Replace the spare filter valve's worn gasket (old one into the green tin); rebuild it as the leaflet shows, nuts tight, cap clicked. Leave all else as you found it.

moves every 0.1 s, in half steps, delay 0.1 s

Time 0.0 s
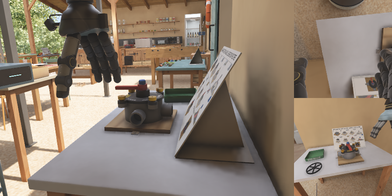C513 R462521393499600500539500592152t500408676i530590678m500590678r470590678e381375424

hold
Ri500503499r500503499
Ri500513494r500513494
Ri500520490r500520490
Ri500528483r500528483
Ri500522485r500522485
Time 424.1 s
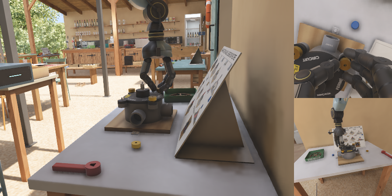C513 R510543477500600500600500502021t500482674i530509674m500526679r470510675e422399462

R503498499500558500500
R503498499500558500500
R503500499500558500500
R504500498500560500500m500480494r500499500
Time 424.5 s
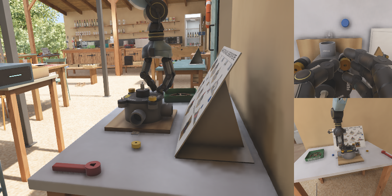C513 R510543477500600500593500463021t500482674i530509674m500526679r470510675e421399466

R504498498500560500500
R504498498500560500500
R503500499500560500500
R503500499500558500500
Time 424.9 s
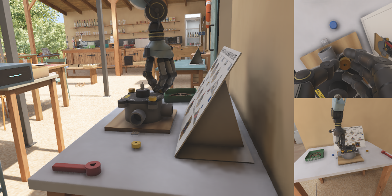C513 R510543478500600500570500429021t500481675i530509674m500526679r470509675e421400471

R499500497500488500500
R498500496
hold
hold
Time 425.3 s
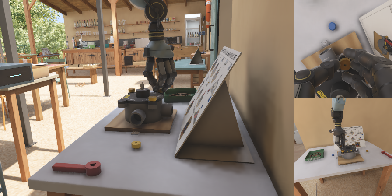C513 R510542478500600501570500428021t500482674i530509674m500526679r470509674e420400472

hold
R500502493500518500500t500515494i500499500m500478493r500499500
R501502491500538500500
R501502491500548500500
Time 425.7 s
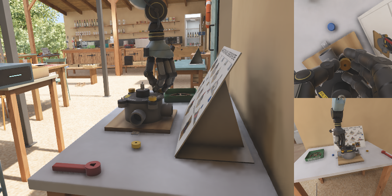C513 R511543478501600501564500423021t500482674i530509674m500527679r470508675e420400473

R501502491499550502500
R500504493499550502500
R503504495500546500500
R503504495500530500500
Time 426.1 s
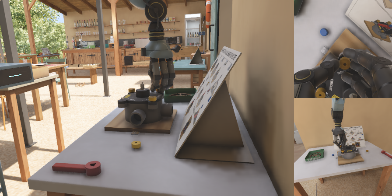C513 R511542478500600501534500406021t500481675i530508674m500525679r470508674e420400477

hold
hold
hold
R500500500500500500500
hold
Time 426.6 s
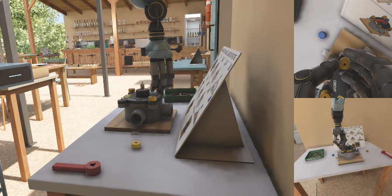C513 R511542478500600501525501403021t500481675i530508674m500526679r470508674e420401478

hold
hold
R500500500
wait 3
Rt500516494i500499500m500477492r500499500
R499502497500500500500t500508498m500488497
R500504496t500499500i500501500m500499500r500501500
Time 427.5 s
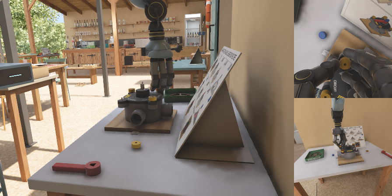C513 R511542478500600501526501403021t500482675i530508674m500526680r470507674e420401478

R501504494498500499500m500501500
R501506494498502499500i500502500r500502500
R500504496t500500499i500502500m500501499r500502500
Ri500502500m500502499r500502500
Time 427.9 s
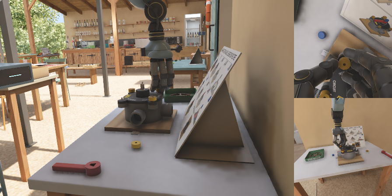C513 R511543478501600500526500403025t500479675i530509674m500527680r470509674e420401478

R500482496499492502500t500497500i500506501m500505500r500506501
R500450496499476502500t500491500i500514502m500506499r500515502
R498422485500456500500t500489500i500515503m500504499r500516503
R489414468500436500500t500493500i500512502m500500499r500513502
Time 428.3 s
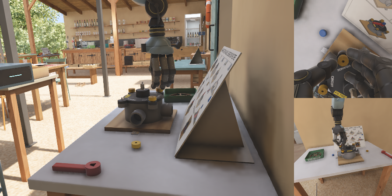C513 R511537477500600500536500407035t500474675i530518676m500532679r470518676e418399477

R481432442500424500500i500507502m500498500
R476460423500420500500t500500501i500504501m500497500
R471492408500420500500m500497500r500502501
R471514404499420502500
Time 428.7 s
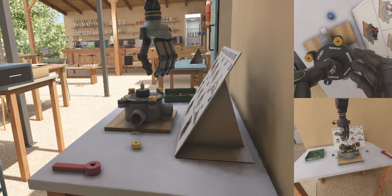C513 R507525465501600500578500437038t500469676i530527678m500530678r470527677e411390465

R469526403499420502500
R471528404499420502500
R471528404500422500500
R471530404500422500500
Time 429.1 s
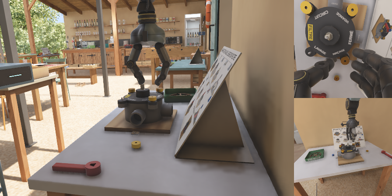C513 R501530445500600500599500489037t500469676i530528678m500529678r470529678e410388451

R471530404500420500500
R470530406497420501500
R472532407498420499500
R471538408500420500500
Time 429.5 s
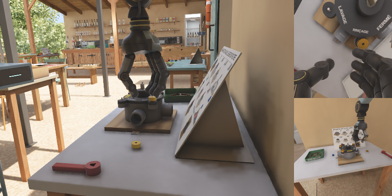C513 R495536426500600500590500543037t500469676i530528678m500529678r470529678e409389436

R473548412500420500500
R476562423497422501500
R483574443497424501500
R487580462498428499500
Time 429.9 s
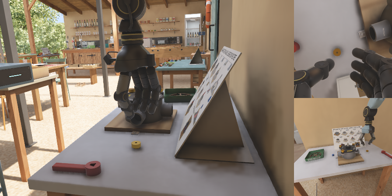C513 R489547410500600500553500585037t500469676i530528678m500529678r470529678e409392420

R495564481500446500500
R497534494500472500500
hold
hold
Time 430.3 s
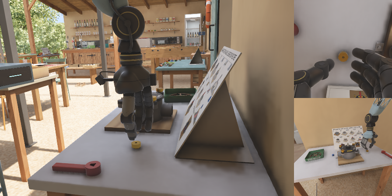C513 R488557406499600500524500597036t500469676i530528678m500529678r470529678e414400410

hold
R498518499499502497500
R498534496
R498542496
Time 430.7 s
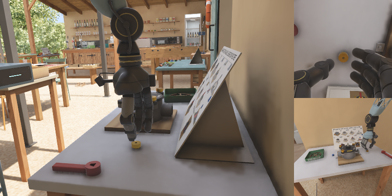C513 R488559406500600500525500597036t500469676i530528678m500529678r470529678e414400411

R501536498500502500500
R500528500
R499520502
R500510500
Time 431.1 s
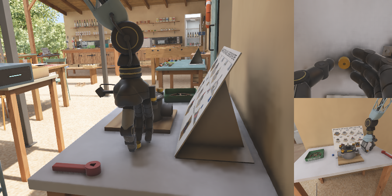C513 R488566406500600500526500597036t500469676i530528678m500529678r470529678e418404410

R500502500
hold
hold
Rt500504500i500497500m500496500r500496500
Rt500508500i500493500m500493500r500493500
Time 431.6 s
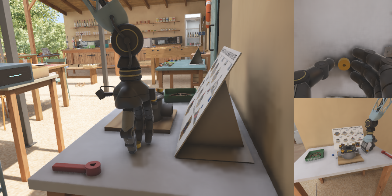C513 R488567406500600500526500597036t500469676i530528678m500529678r470529678e419405410

Ri500490500m500490500r500490500
Rt500506500i500495500m500494500r500494500
Rt500501500i500495500m500499500r500495500
Rt500504499i500501500m500498499r500500499
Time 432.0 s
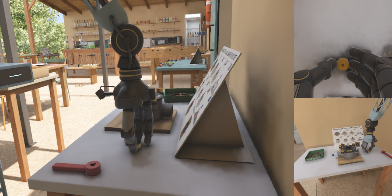C513 R488567406500600500526500597024t500475677i530520678m500523679r470520678e419405410

Rt500506497i500499499m500496498r500499499
Rt500509497i500499499m500495498r500499499
R500492500500498500500m500494498
R500476500500494500500i500498500m500492498r500498500
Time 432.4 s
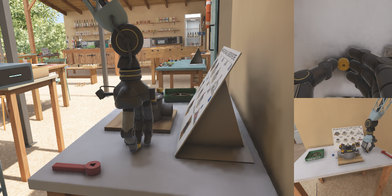C513 R488567406500600500526500597023t500478675i530519677m500524679r470519677e419405410

R496454514500476500500
R490432536500450500500
R484424558499428502500m500490497r500499499
R482426570499420502500
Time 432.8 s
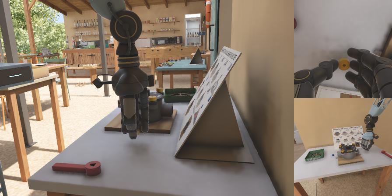C513 R487557410501600500502500600023t500479675i530517677m500524679r470517677e413400410

R481436579500418500500
R478440585500418500500e461466514
R477442586499418502500
R479442587499418502500
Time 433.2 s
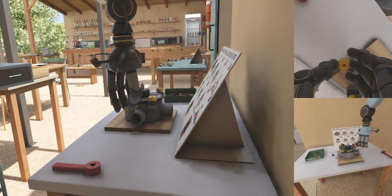C513 R483544426501600499447501585022t500479675i530517677m500524679r470516676e404391412

R478444585501418503500
R477444586502420501500
R480458581502426501500
R483482571499436502500
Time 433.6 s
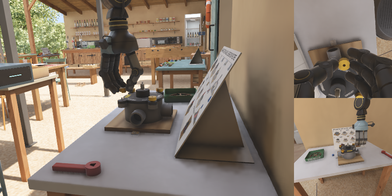C513 R479532444501600499410501543022t500479675i530517677m500524679r470516676e398386414

R488498548499456502500
R495502525502478501500
hold
hold
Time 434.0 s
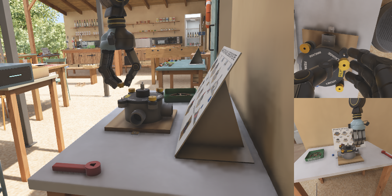C513 R476531452501600499401501517022t500479675i530517677m500524679r470516676e397386415

hold
R499512502
R497524501
R497534501
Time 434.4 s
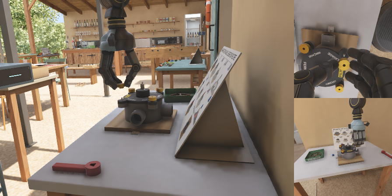C513 R476533452500600500402500518022t500479675i530517677m500524679r470516676e398386414

R499530502
R498524499
R501518498
hold
